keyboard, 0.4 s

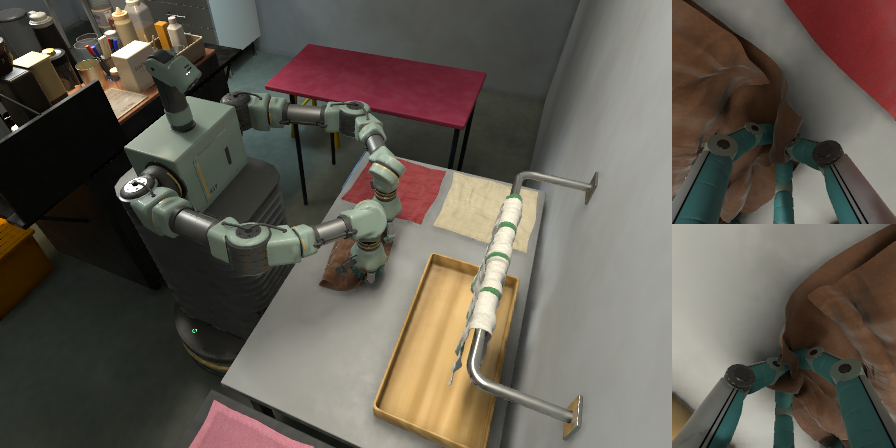R 46 973 701, 0 100 0, -15 0 99, 12, tips 0 0 147, 11 10 147, -24 14 143. L 100 973 871, 0 100 0, 70 0 72, 13, tips 0 0 147, 11 -9 147, -25 -14 144. Base. Camera 1769, -3 73 68, 100 4 0

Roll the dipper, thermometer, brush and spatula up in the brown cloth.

R> a1 r8 w1 z3 index -1 0 -1 L> a1 r9 z3 thumb 0 0 -1 index -1 0 -1
